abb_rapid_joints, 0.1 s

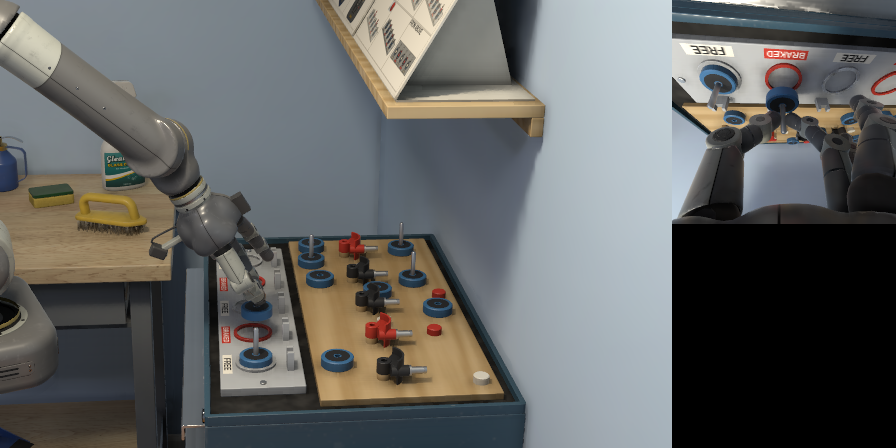R joints 9 -13 -12 142 1 23 -103, 460 -131 97, 50 -10 -86, 32 95 8, 3, tips 0 -16 175, 30 94 176, 0 11 177, -30 95 176. Torso joints 744. Base. Camera -168 -1582 799, 44 83 -35, 89 -46 2
MoveAbsJ [8.8,-12.8,-11.5,142.3,0.8,23.3,-102.5], vmax, fine, tool0;
g_MoveTo 3.3;
Set_thumb [0.0,-15.6,175.0];
Set_index [30.3,94.1,176.3];
Set_middle [0.0,11.0,177.1];
Set_ring [-30.3,95.2,176.1];
Set_torso [743.7];
Set_base [0.0,0.0,0.0];

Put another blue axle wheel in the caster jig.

MoveAbsJ [8.1,-12.3,-12.1,144.0,2.0,21.1,-102.7], vmax, fine, tool0;
g_MoveTo 0.0;
Set_thumb [0.0,-9.6,173.0];
Set_index [30.3,94.9,176.1];
Set_middle [0.0,2.1,173.2];
Set_ring [-30.3,94.8,176.2];
Set_base [0.2,0.0,0.0];
